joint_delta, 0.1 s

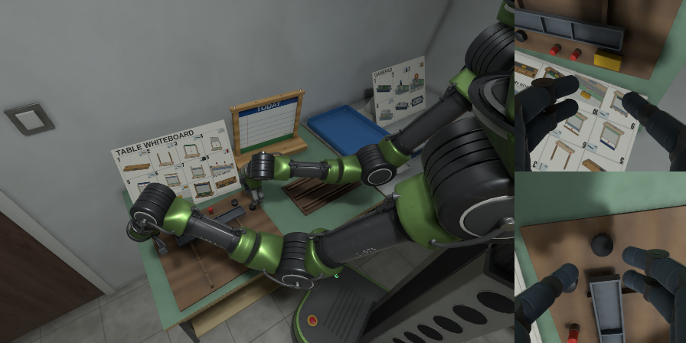R joints -39 23 73 -35 -77 -117, 558 83 85, 0 0 -100, -92 38 0, 38, tips 0 -28 145, 12 27 147, -12 27 147. L joints 24 23 92 -3 -84 -126, 635 402 204, 26 -41 -87, 38 88 -29, 37, tips 0 28 145, 12 -27 146, -12 -27 146. Torso joints 679. Base. Camera 183 557 874, 40 -55 -73, -80 -60 1

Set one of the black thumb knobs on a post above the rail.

R501501457494534525499t500500500i500500499m500500500 Lt500500500i500500500m500500500 B500500500
